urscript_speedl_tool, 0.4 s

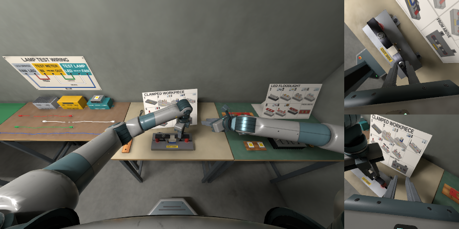R 210 565 444, -36 70 61, 86 0 50, 28. L 59 675 420, -1 100 1, 45 0 89, 28. Base. Head 0 48. Camera 793, 0 75 67, 100 0 0

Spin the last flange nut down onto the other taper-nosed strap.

speedl(in_tool([0.000, 0.000, 0.000, 0.00, 0.00, 0.00]), a=5) # right
rq_move(199) # right
speedl(in_tool([0.001, 0.001, 0.000, 0.00, 0.00, -0.01]), a=5) # left
rq_move(255) # left
set_base([0.000, 0.000, 0.000])
set_head([0.00, 0.00])
